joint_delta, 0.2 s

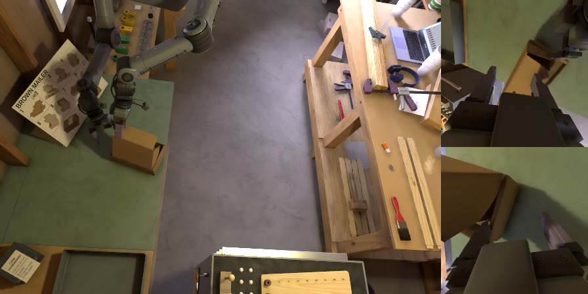R joints 23 -10 7 67 -31 -68 7, 614 -84 936, 31 37 -88, 37 -90 -24, 94. L joints 96 7 -115 75 -54 -12 75, 642 7 1113, 47 -7 -88, -88 -13 -45, 66. Torso joints 604. Base. Camera 1180 365 2238, -45 6 -89, -17 97 15

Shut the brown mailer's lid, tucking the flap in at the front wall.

R492517454497539518503500 L487508495521511480502500 T499 B500500500
